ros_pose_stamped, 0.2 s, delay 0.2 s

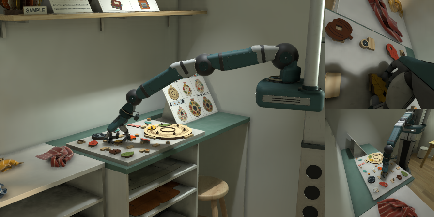R 780 141 21, -8 -24 -97, 87 46 -18, 27, tips 17 18 107, 16 76 108, 6 43 74. Base. Camera -126 1932 676, 35 -91 -24, -93 -36 0
pose: {position: {x: 0.7804, y: 0.1410, z: 0.0208}, orientation: {x: 0.504, y: 0.855, z: -0.123, w: 0.027}}
gripper: {position: 0.0270}
thumb: {thumb_x: 0.0166, thumb_y: 0.0178, thumb_z: 0.1069}
index: {index_x: 0.0161, index_y: 0.0761, index_z: 0.1076}
middle: {middle_x: 0.0063, middle_y: 0.0434, middle_z: 0.0743}
base: {forward: 0.0000, left: 0.0000, turn_left: 0.000}

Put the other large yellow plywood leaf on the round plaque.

pose: {position: {x: 0.7804, y: 0.1409, z: 0.0211}, orientation: {x: 0.504, y: 0.855, z: -0.123, w: 0.027}}
gripper: {position: 0.0189}
thumb: {thumb_x: 0.0166, thumb_y: 0.0210, thumb_z: 0.1064}
index: {index_x: 0.0174, index_y: 0.0689, index_z: 0.1077}
middle: {middle_x: 0.0064, middle_y: 0.0435, middle_z: 0.0737}
